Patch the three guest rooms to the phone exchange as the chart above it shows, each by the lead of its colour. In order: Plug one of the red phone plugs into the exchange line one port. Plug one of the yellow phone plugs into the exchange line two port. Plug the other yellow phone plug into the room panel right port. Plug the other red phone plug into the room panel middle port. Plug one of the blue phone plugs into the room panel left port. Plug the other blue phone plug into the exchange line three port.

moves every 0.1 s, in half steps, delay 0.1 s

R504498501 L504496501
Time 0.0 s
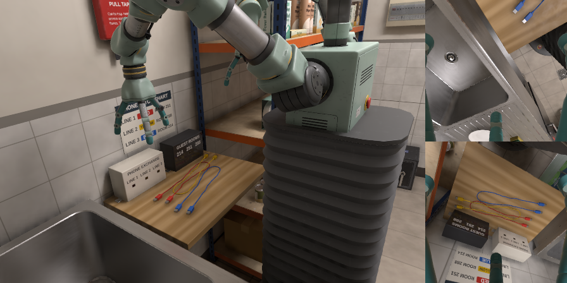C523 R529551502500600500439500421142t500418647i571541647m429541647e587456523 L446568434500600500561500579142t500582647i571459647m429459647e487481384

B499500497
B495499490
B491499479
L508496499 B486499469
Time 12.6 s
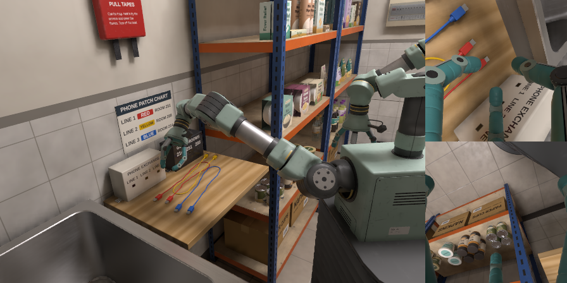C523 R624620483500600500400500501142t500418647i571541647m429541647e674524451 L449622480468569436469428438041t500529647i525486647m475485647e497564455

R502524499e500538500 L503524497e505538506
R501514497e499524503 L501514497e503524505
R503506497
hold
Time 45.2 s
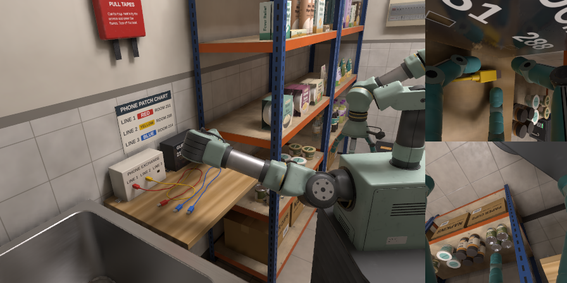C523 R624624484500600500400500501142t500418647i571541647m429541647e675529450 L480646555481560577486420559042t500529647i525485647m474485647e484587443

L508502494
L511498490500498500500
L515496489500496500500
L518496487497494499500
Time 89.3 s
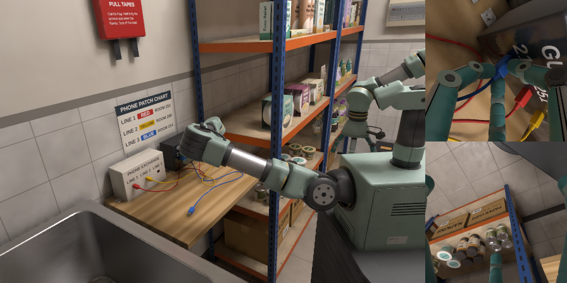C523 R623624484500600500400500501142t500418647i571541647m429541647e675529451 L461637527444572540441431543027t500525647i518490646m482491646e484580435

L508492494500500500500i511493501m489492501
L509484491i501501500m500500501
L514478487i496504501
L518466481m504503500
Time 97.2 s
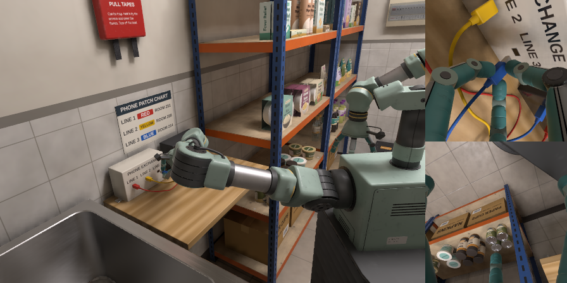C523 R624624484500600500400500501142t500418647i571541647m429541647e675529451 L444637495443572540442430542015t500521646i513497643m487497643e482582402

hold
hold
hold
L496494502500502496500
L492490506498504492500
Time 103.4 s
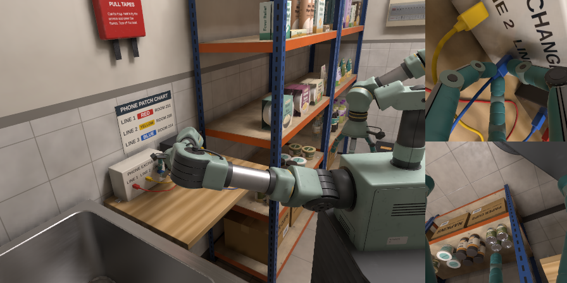C523 R624624483500600500400500501142t500418647i571541647m429541647e675529451 L441637498445573540440432542012t500523646i510497646m491497647e481585405

Li482499493
L500496500t500502500i514490499m485490499
L504496500500500500500t500511500i525484498m476484498
L508498498t500515500i533481497m469480496
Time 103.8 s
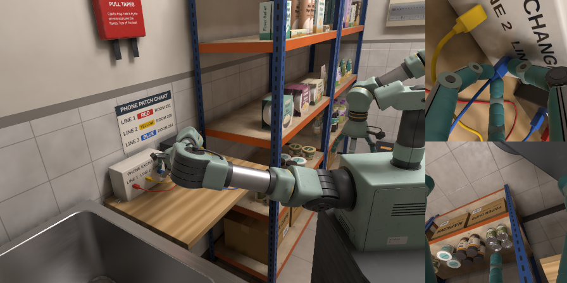C523 R623624484500600500400500501142t500418647i571541647m429541647e675529451 L441637498445573540441432542029t500526646i517489646m481489646e481584405

L509494496t500512500i519490500m483490500
L510488493i506498501m495498501
L511480490t500505501i498502502
L518474487499500498500i497502501m503502501
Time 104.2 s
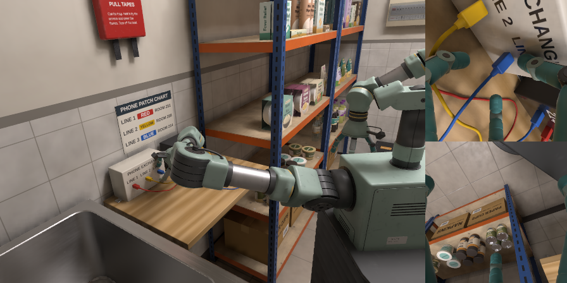C523 R624624483500600500400500501142t500418647i571541647m429541647e675529451 L442636498445573540441432542063t500538646i535480646m465480646e481583404

L525464482t500501500
L535446475498500496500t500499500
L540426468497500493500
L546406466492500488500
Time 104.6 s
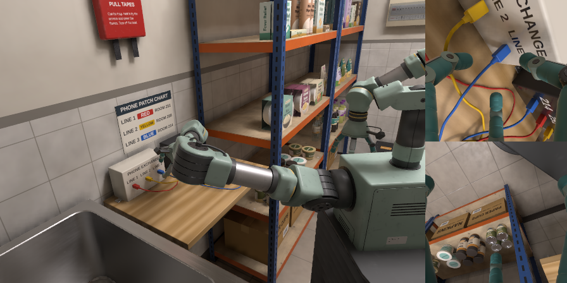C523 R624624484500600500400500501142t500418647i571541647m429541647e675529451 L448627494447575539439434543061t500538647i534481646m467481646e484577400

L546392466489500485500
L540390473489500485500
L532402479492502488500
L522424485
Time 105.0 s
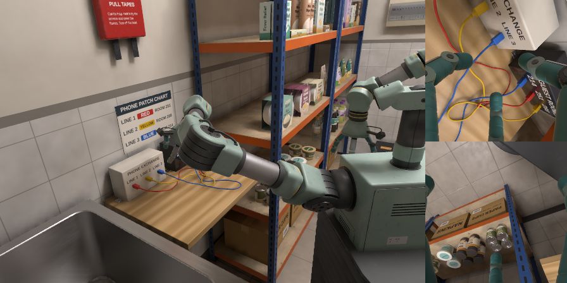C523 R624624484500600500400500501142t500418647i571541647m429541647e675529451 L456608488453582534433442547060t500538647i534481646m467481646e491565398

L511448490498500496500
L506470495
hold
hold
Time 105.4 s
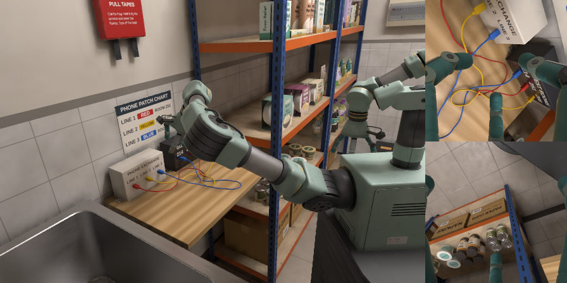C523 R624624484500600500400500501142t500418647i571541647m429541647e675529451 L457601487455583533432444548060t500538647i534481646m467481646e494561398

L501496497
hold
hold
hold
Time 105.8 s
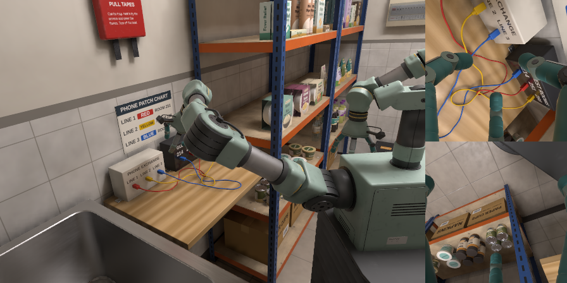C523 R624624483500600500400500501142t500418647i571541647m429541647e675529451 L457601487455583534432444548060t500538647i534481646m467481646e494561398

hold
hold
hold
hold
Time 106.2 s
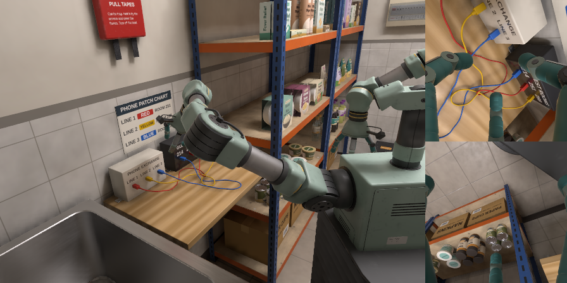C523 R624624484500600500400500501142t500418647i571541647m429541647e675529451 L457601487455583534432444548060t500538647i534481646m467481646e494561398

done
